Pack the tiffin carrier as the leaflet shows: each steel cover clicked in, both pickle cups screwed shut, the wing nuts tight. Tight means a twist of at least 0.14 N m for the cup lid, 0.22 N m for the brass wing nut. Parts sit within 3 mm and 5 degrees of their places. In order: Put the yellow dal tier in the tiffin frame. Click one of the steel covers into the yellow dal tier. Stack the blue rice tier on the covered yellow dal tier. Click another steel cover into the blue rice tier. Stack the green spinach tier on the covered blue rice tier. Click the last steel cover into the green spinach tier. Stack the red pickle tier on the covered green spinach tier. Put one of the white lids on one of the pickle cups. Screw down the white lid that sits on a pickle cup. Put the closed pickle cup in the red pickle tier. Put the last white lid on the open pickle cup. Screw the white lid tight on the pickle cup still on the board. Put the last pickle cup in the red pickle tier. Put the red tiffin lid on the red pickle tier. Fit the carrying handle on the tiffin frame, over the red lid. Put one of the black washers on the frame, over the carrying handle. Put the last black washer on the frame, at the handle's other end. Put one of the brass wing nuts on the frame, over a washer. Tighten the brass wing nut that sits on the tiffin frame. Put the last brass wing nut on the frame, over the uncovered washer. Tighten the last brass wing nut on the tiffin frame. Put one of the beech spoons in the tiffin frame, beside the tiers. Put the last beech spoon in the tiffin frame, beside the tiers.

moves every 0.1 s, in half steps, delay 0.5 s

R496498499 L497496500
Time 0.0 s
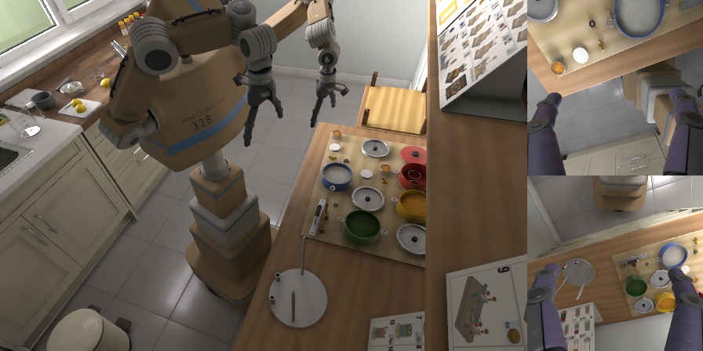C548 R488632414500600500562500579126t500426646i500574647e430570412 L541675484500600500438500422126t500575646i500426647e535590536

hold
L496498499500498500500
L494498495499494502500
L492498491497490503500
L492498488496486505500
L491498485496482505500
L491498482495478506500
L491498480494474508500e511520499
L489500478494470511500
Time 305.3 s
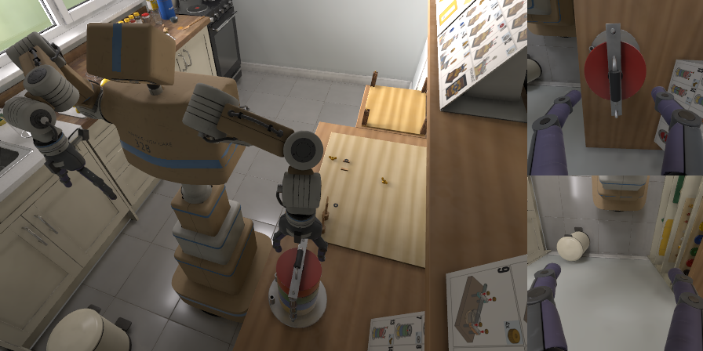C548 R373642372500600500595500468126t500426646i500574647e350578429 L508665336500600500597500475102t500561650i500443651e465586373

L511496527t500486501i500512500
L522496552t500487500
L535496578500498500500i500511499
L545496594t500494499i500510499
L548496599502496501500t500494500i500511500
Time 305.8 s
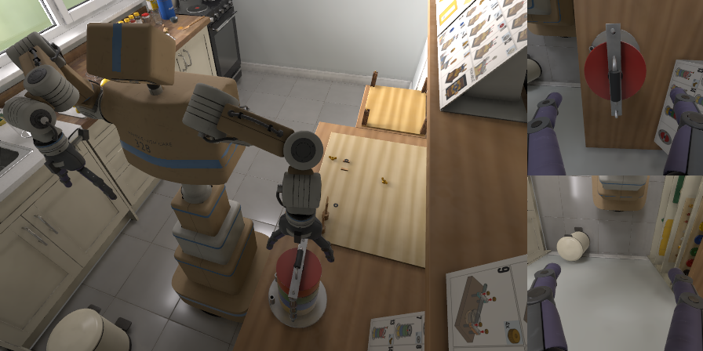C548 R373642372500600500595500468126t500426646i500574647e350578429 L508665336500600500597500475126t500575646i500426647e465586373

L548498602t500494500i500512500
L547504601501498498500t500494500i500512499
L547512601501496498500t500493500i500512495
L545524596t500493500i500512490
L545538596503496500500t500492500i500514485e562510494
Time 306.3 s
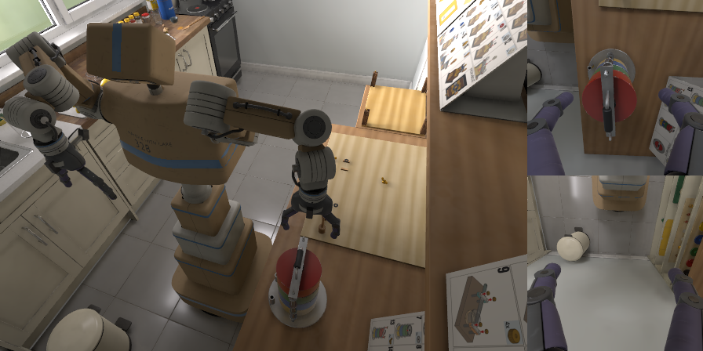C548 R373642372500600500595500468126t500426646i500574647e350578429 L516665353500600499597500476101t500560646i500442646e465585374

L545548591t500492497i500512488
L543554590501496498500t500492494i500511493
L541554588t500492491i500510498
L541554588501498498500t500489488i500505500
L540552587501496498500t500489489i500505500
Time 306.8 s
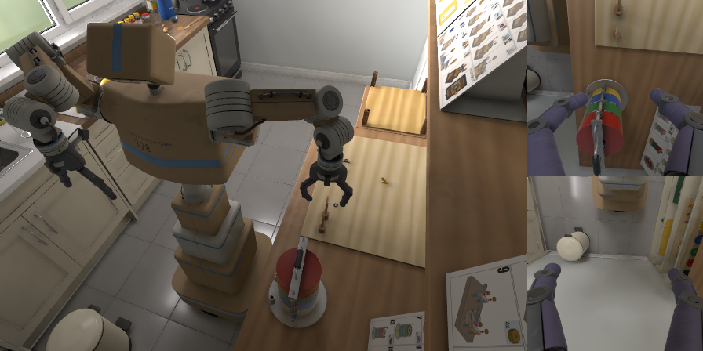C548 R373642372500600500595500468126t500426646i500574647e350578428 L529669379499600499598500479071t500549646i500462640e474584374

L541554588t500491493i500503500
L541556588501496498500t500493497
L539560581t500495499
L527574558501498498500t500495500i500501500
L515592535i500501499
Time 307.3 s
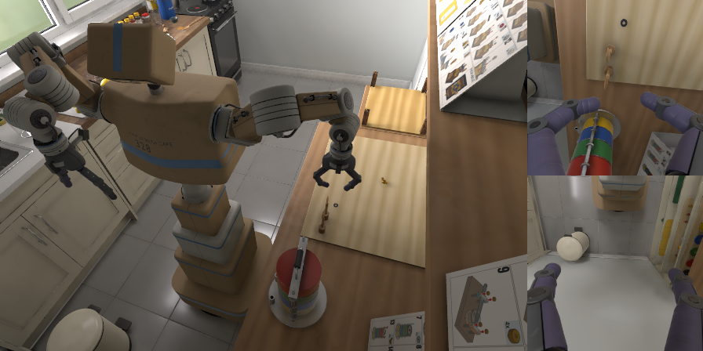C548 R373642372500600500595500468126t500426646i500574647e350578428 L541684401499600499598501482042t500535635i500476631e496589375

L504602517t500495499i500505498
L501600506t500500499i500502499
L499582502t500497498i500506498
L500556500t500499501i500498501
L497530500
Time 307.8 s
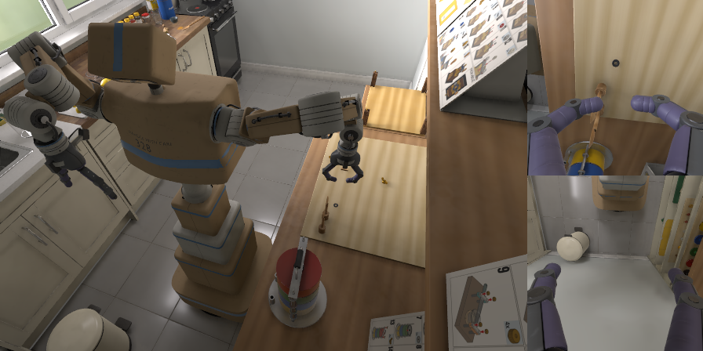C548 R373642373500600500595500468126t500426646i500574647e350578428 L550703420499600500599501485029t500524630i500479631e521600385

hold
hold
hold
L499520504
L499544504
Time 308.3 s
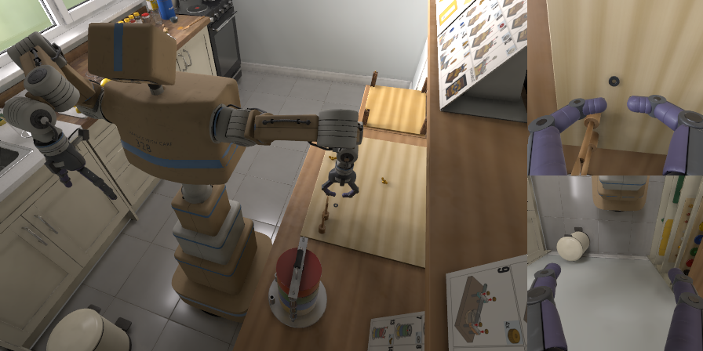C548 R373642372500600500595500468126t500426646i500574647e350578428 L551724421499600500599501485022t500521629i500483629e532614389

L497550503
L497542503
L497532503
L499522502
L499510502
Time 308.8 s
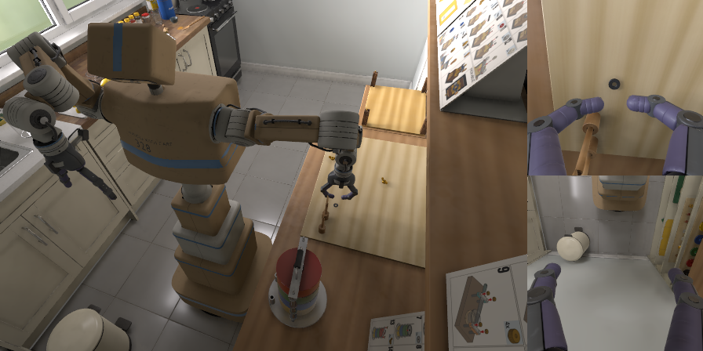C548 R373642372500600500595500468126t500426646i500574647e350578428 L551728422499600500599501485024t500521630i500480630e533616389

hold
L499498504
hold
hold
L499498502
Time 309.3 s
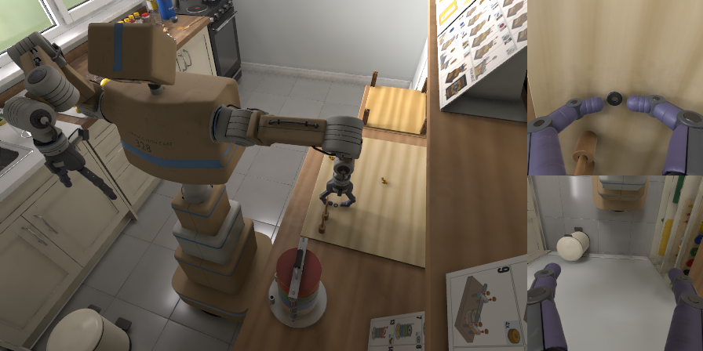C548 R373642372500600500595500468126t500426646i500574647e350578428 L550738421499600500599501485024t500521630i500480630e537623392

L499500502t500495500i500505501
hold
Lt500495500i500505500
Lt500497500i500505500
Lt500498500i500505500
L497500503t500501500i500502500
Lt500500499i500503498
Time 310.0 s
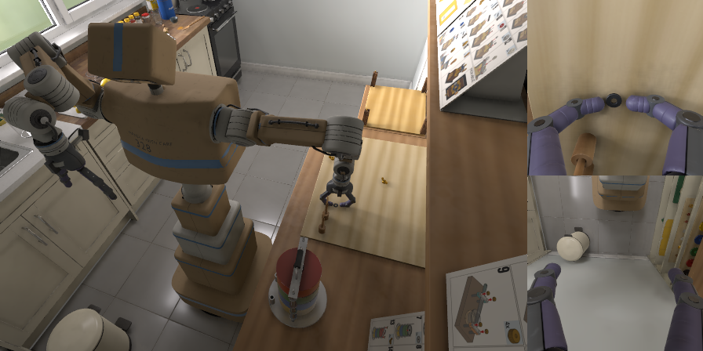C548 R373642372500600500595500468126t500426646i500574647e350578428 L551738422500600500599500485020t500519630i500482631e537623392

Lt500499498i500505497
L500500503i500504498
Lt500497499i500504499
L499500502
hold
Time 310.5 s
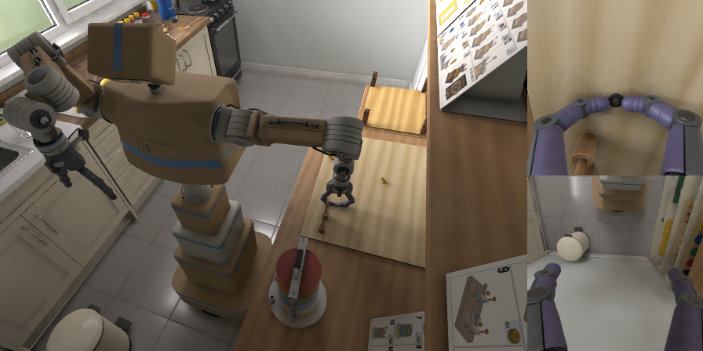C548 R373642372500600500595500468126t500426646i500574647e350578428 L550738422500600500599500485013t500516630i500486631e537623393

hold
L497474503
L497442503
L499414502t500496499i500506498
L499396502i500506497
L497390503t500495498i500507496
L497386500t500494497i500509495
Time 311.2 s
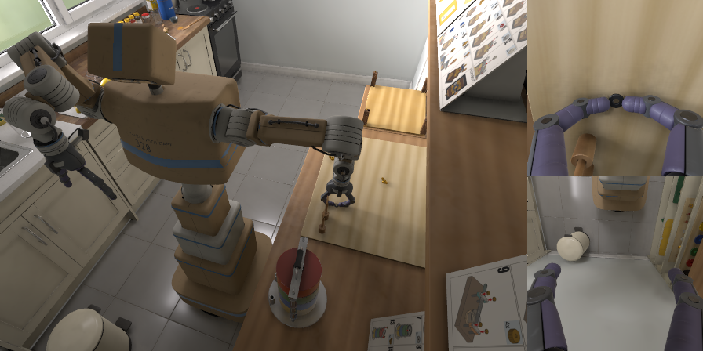C548 R373642372500600500595500468126t500426646i500574647e350578428 L551738422500600500599500485012t500516629i500487630e537623393

L493390489
L486400476
L474416450
L464432427499502502500e412450459
L459442417
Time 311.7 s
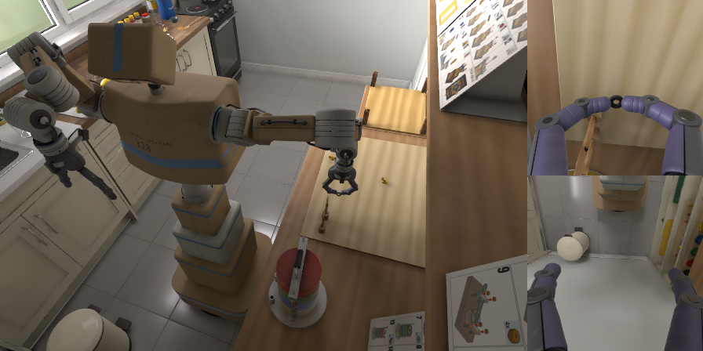C548 R373642372500600500595500468126t500426646i500574647e350578428 L550717422500600500599500485011t500515630i500488631e529611386

L458442416499502502500
L458442416499502502500
L460442416499504502500
L459442415
L459444417499502502500
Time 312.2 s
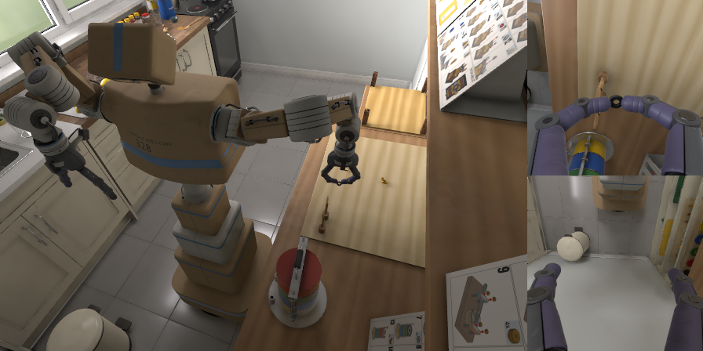C548 R373642372500600500595500468126t500426646i500574647e350578428 L546693411501600500599499484011t500515630i500488631e511596378

L460446416499502502500
L459450412499502502500
L457462410499502502500
L455474406499504502500
L453486402e473496504
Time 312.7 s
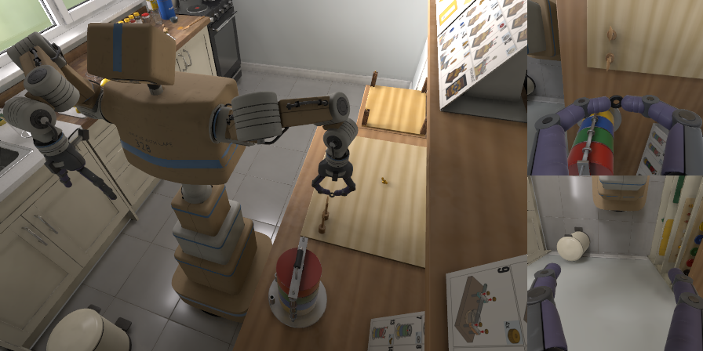C548 R373642372500600500595500468126t500426646i500574647e350578428 L535678388501600500598499482011t500515630i500488631e485589371

L454494405497502500500
L453496402497502500500
L453498402
L453498402497504500500
L453498402
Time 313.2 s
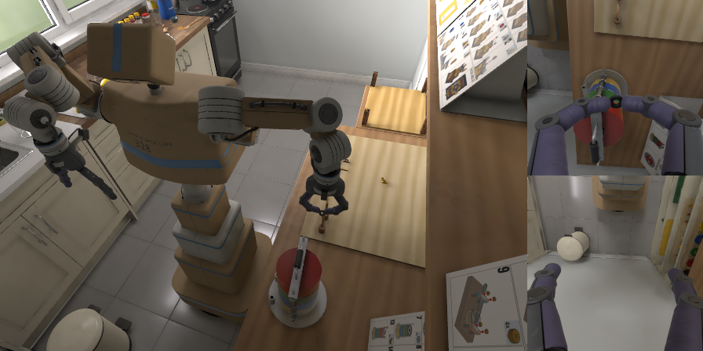C548 R373642372500600500595500468126t500426646i500574647e350578429 L524667363500600501598500480011t500515630i500488631e469586372

L455502404496502502500
L459508412496502502500
L475524446
L489536478
L498526499
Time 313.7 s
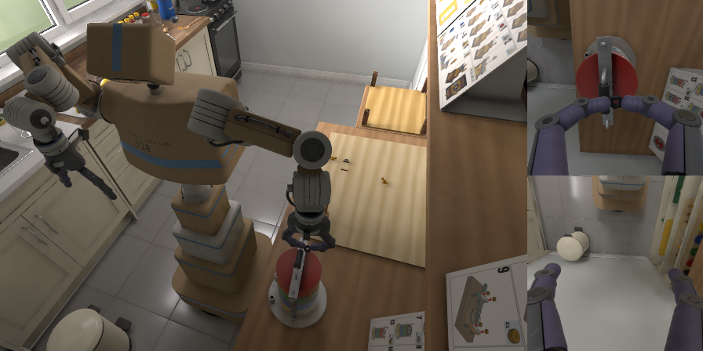C548 R373642372500600500595500468126t500426646i500574647e350578428 L511667337501600502597499477011t500515630i500488631e467588371

hold
L499498504
hold
hold
hold
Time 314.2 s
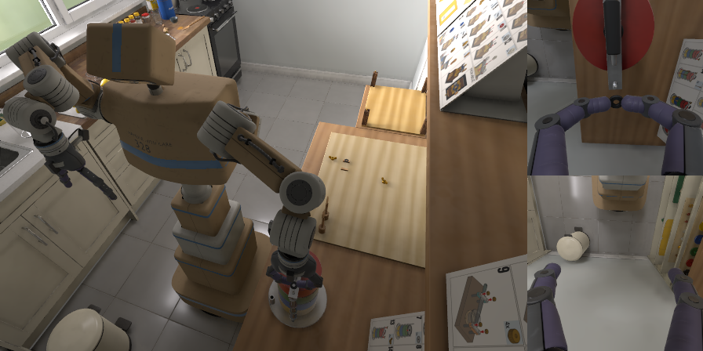C548 R373642372500600500595500468126t500426646i500574647e350578429 L503672318500600501597500476011t500515630i500488631e472593366

L498510506
L498520509
L498520509
L498514506
hold
hold
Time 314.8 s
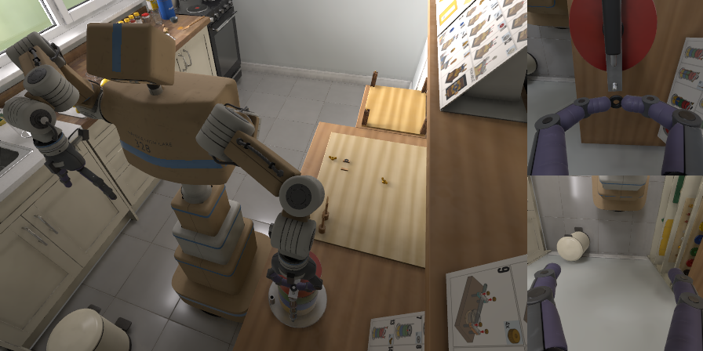C548 R373642372500600500595500468126t500426646i500574647e350578429 L503674318500600500597500476011t500515630i500488631e471594366

hold
L497498503
L497500503500502500500
L497504503
L499506504
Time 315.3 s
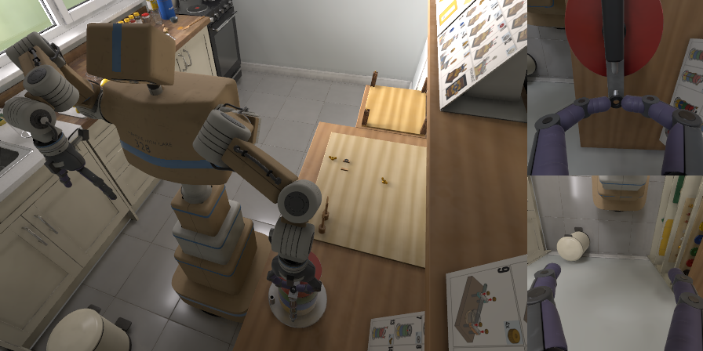C548 R373642372500600500595500468126t500426646i500574647e350578429 L503678319500600500597500476011t500515630i500488631e470596364

L499506504
L499504504
L497504503
L497506503
L497506503
L499504504
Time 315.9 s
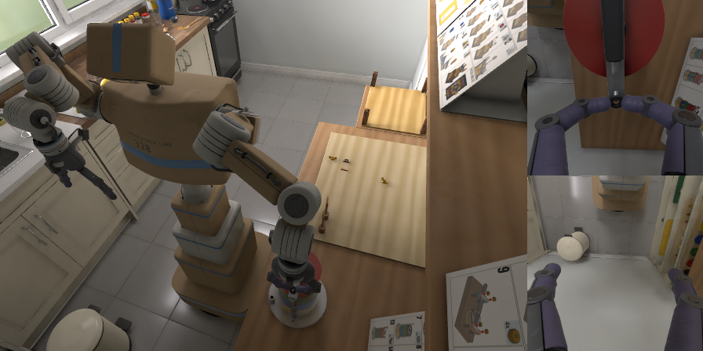C548 R373642372500600500595500468126t500426646i500574647e350578429 L503680319500600500597500475011t500515630i500488631e469597364

L499502504
hold
L497498503
hold
hold
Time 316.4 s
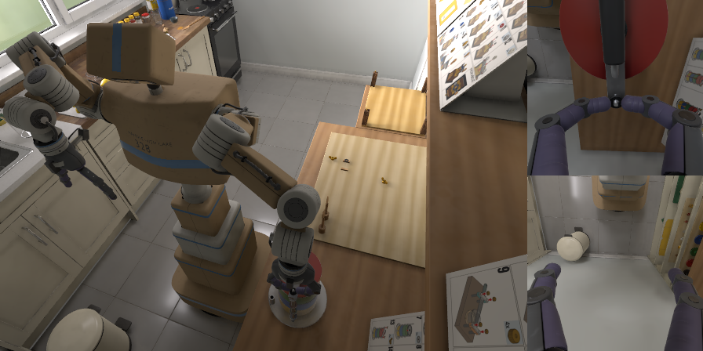C548 R373642372500600500595500468126t500426646i500574647e350578429 L503682319500600500597500475011t500515630i500488631e469598363

L499504504
L499510504t500495497i500507497
L497508503t500498499i500502499
Lt500501500i500499500
Lt500504500i500497500
Lt500506500i500494500
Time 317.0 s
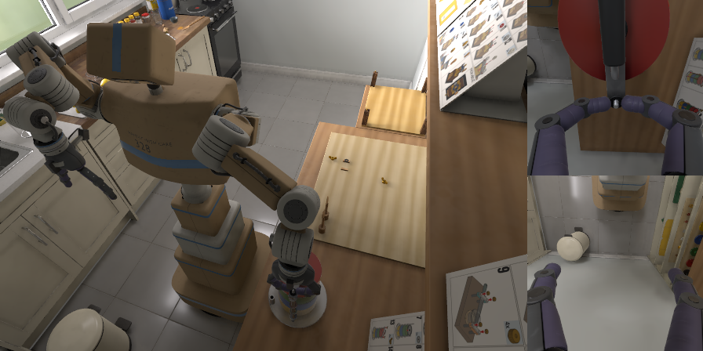C548 R373642372500600500595500468126t500426646i500574647e350578429 L503683319500600500597500475011t500515630i500488631e469598362

Li500493500
L499496504
hold
hold
hold
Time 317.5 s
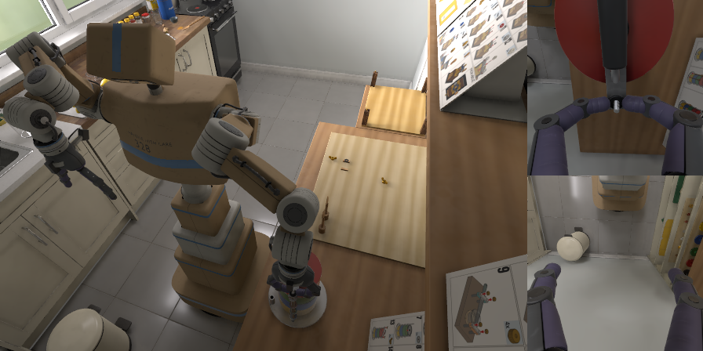C548 R373642372500600500595500468126t500426646i500574647e350578429 L503685319500600500597500475014t500517630i500486631e469599362

L499494504
L499478504
L497460503
L497442503
L499434504
L499440504
L499458504
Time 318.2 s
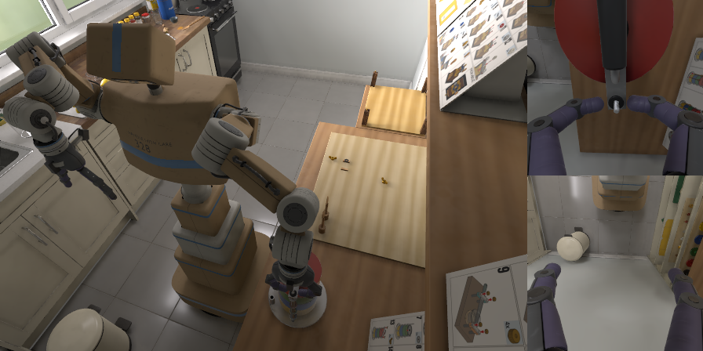C548 R373642372500600500595500468126t500426646i500574647e350578429 L503684319500600500597500475024t500521630i500480631e468599362

L497476503
hold
hold
L499498504
hold
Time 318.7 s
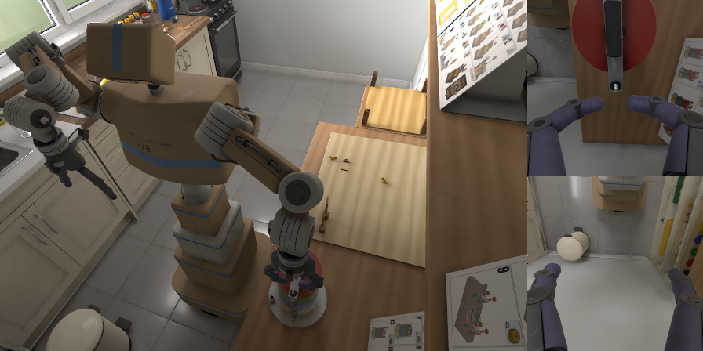C548 R373642372500600500595500468126t500426646i500574647e350578429 L503671319500600500597500475024t500521630i500480631e471592367

hold
Lt500502502i500498502
Lt500512511i500487511
Lt500529517i500467517
Lt500544514i500458514
Lt500540506i500462507
Li500474500
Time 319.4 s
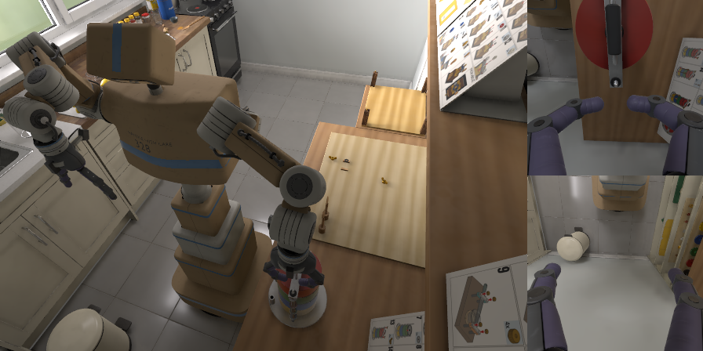C548 R373642372500600500595500468126t500426646i500574647e350578429 L503669319500600500597500475024t500521630i500480631e472591367

Lt500512498i500486498
Lt500504499
hold
L501488511500494500500t500488500i500511500
L505474522500484500500i500512500
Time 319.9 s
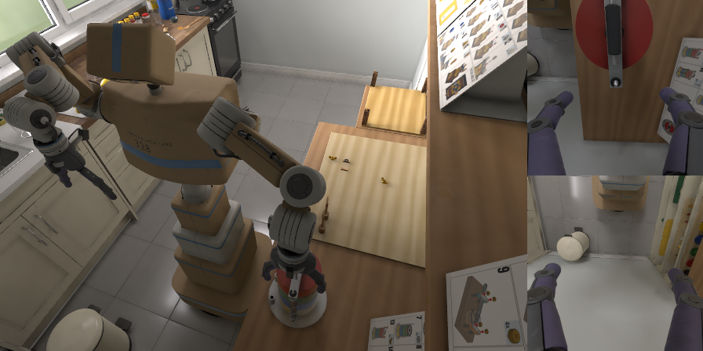C548 R373642372500600500595500468126t500426646i500574647e350578429 L503669319500600500597500475116t500568648i500435648e472591367

L516472547499476502500t500489500i500511500
L531484579500470500500t500493499i500510499
L540494600500464500500t500494500i500511500
L543496605502462501500t500495500i500511500
L543496605503462500500t500494500i500512500
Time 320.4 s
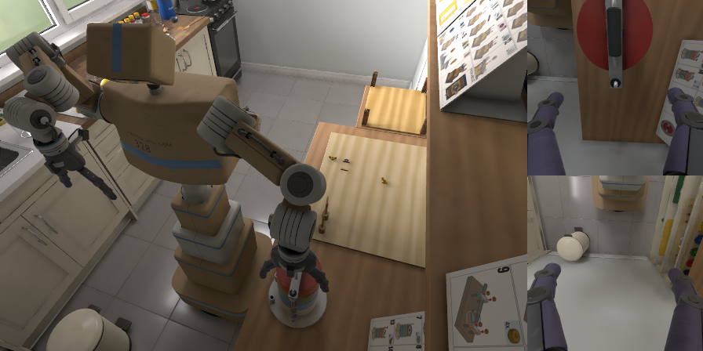C548 R373642372500600500595500468126t500426646i500574647e350578429 L503667320500600500598500478120t500568647i500432647e472591368

L545498606503462500500t500493500i500512500
L543498605501462498500t500493500i500511500
L543498605501462498500t500492500i500512500
L542506604503462500500t500492500i500512500e521492509
L541520601503462500500t500492500i500512500
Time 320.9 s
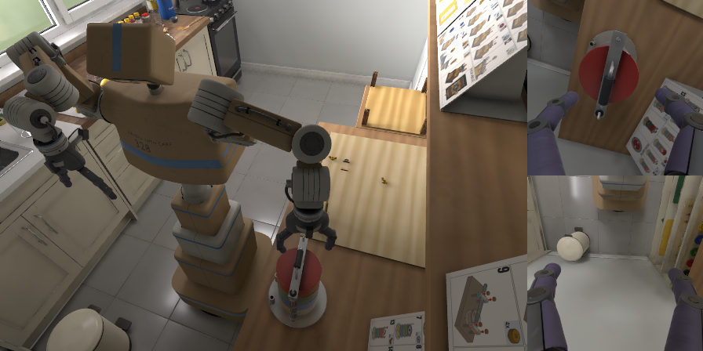C548 R373642372500600500595500468126t500426646i500574647e350578429 L512665341499600499600501508091t500556647i500449647e468585374

L538540593503462500500t500492500i500512500
L534560585504462498500t500491500i500511500
L531572579504462498500t500488500i500506500
L530574577503462500500t500488500i500505500
L532574578501462498500t500487500
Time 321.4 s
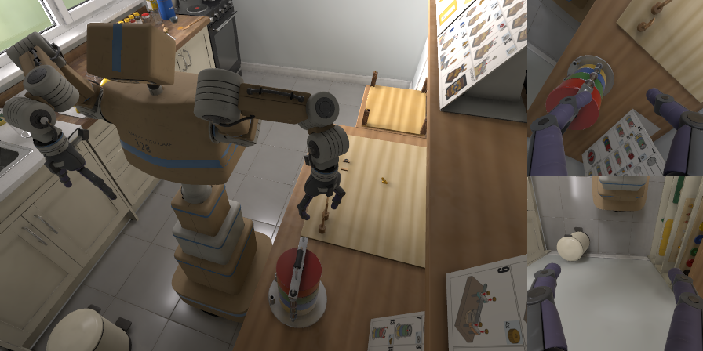C548 R373642372500600500595500468126t500426646i500574647e350578428 L524666368499600498591501542063t500545646i500466647e469581378

L530572577501464498500t500498499i500506499
L525564567501468498500t500495498i500510497
L518548551501474498500t500497500i500499500
L510528532501484498500
L502510517
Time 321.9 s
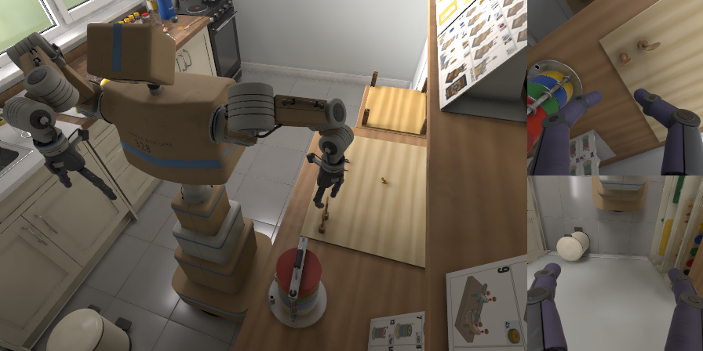C548 R373642372500600500595500468126t500426646i500574647e350578428 L533684389499600500571501571035t500529647i500477647e485586374

hold
Li500499500
hold
B498500500
B490501500
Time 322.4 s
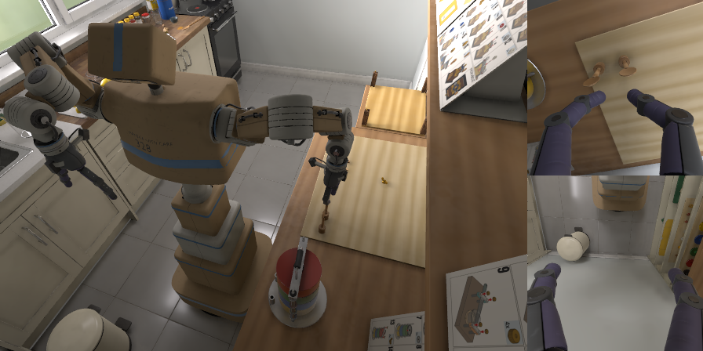C548 R373642372500600500595500468126t500426646i500574647e350578428 L539697402499600500553500585026t500522646i500480646e504594375

B479501500
B469502499
B459502499
B450503499
B443503499
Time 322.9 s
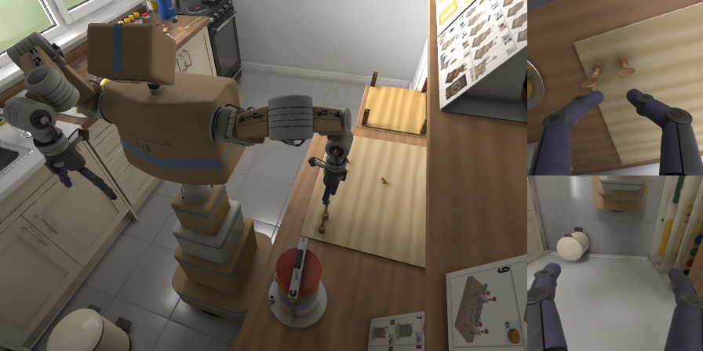C548 R373642373500600500595500468126t500426646i500574647e350578429 L539697402500600501553500585027t500522646i500478647e504594375

B437504499
B433504500
B432504500
B432504499
B432504499
